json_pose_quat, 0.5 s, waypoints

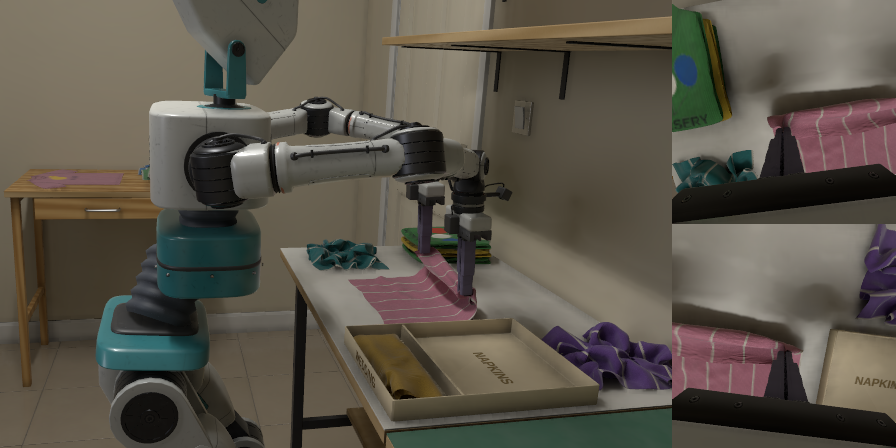R 563 -73 66, 5 -1 -100, -1 -100 0, 2. L 566 179 83, 5 0 -100, -2 -100 0, 2. Base. Camera -30 -1318 513, 23 94 -23, 97 -23 5
{"right": {"position": [0.563, -0.073, 0.066], "rotation": [0.002, 1.000, -0.004, 0.026], "gripper": 0.002}, "left": {"position": [0.566, 0.179, 0.083], "rotation": [0.002, 1.000, -0.008, 0.023], "gripper": 0.002}, "base": [0.000, 0.000, 0.000]}

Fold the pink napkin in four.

{"right": {"position": [0.523, -0.074, 0.082], "rotation": [0.000, 0.999, -0.007, 0.037], "gripper": 0.000}, "left": {"position": [0.524, 0.179, 0.087], "rotation": [0.003, 0.999, -0.004, 0.038], "gripper": 0.000}}
